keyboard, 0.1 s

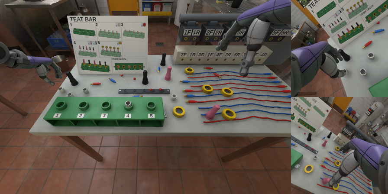R 227 161 271, 0 100 0, 0 0 100, 96, tips 15 -12 123, 23 106 124, 6 106 125, -10 40 66. L -420 350 403, 0 100 -1, -8 -1 -100, 32, tips 15 -23 124, 24 -70 126, 6 -70 126, -10 -40 66. Base. Head 0 50. Camera 1244, 0 77 64, 100 0 0

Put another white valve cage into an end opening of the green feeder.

L> a4 f4 w1 q1
